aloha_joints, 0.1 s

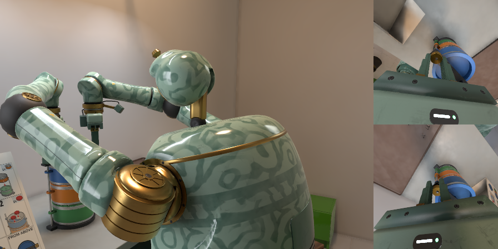R joints 127 20 -92 72 -118 129 138, 580 -114 228, -1 -2 -100, -77 64 -1, 18. L joints 129 7 -100 58 -108 120 38, 602 48 224, 1 1 -100, 48 -88 -1, 26. Torso joints 201. Base. Camera -214 641 462, 50 -86 -14, -86 -50 1
[2.258, 0.116, -1.744, 1.006, -1.882, 2.103, 0.663, 0.23, 2.213, 0.343, -1.604, 1.258, -2.065, 2.247, 2.402, 0.16, 0.201, 0.000, 0.000, 0.000]

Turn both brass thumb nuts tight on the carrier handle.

[2.258, 0.116, -1.746, 1.006, -1.881, 2.102, 0.662, 0.15, 2.212, 0.342, -1.605, 1.256, -2.063, 2.245, 2.403, 0.09, 0.201, 0.000, 0.000, 0.000]
